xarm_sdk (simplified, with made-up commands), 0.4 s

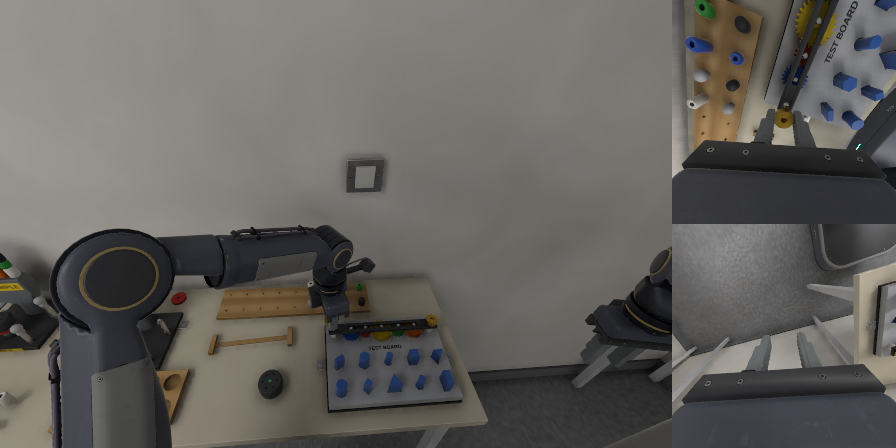R 268 -527 152, 0 0 -100, 21 98 0, 37. L 437 -33 93, 0 0 -100, -97 -23 0, 25. Base. Camera 59 -10 658, 79 -7 -60, -9 -100 0
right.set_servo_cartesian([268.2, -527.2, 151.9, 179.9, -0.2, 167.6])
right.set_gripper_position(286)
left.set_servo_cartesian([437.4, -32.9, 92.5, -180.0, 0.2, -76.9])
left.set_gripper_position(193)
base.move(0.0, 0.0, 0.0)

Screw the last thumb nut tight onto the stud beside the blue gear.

right.set_servo_cartesian([268.2, -526.9, 152.1, 179.9, -0.2, 167.6])
left.set_servo_cartesian([435.6, -40.8, 85.2, -180.2, -0.2, -76.4])
left.set_gripper_position(3)
base.move(-0.2, 0.1, 0.0)
